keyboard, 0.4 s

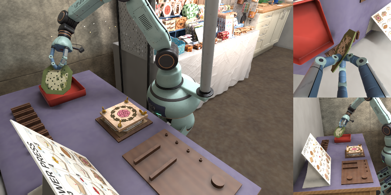R -417 382 847, -9 71 -70, -9 -71 -70, 0, tips 0 -10 146, 6 4 146, -5 4 147. Base. Camera 560, 1 54 84, 100 -1 0

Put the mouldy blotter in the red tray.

> a13 f18 w38 e35 x1
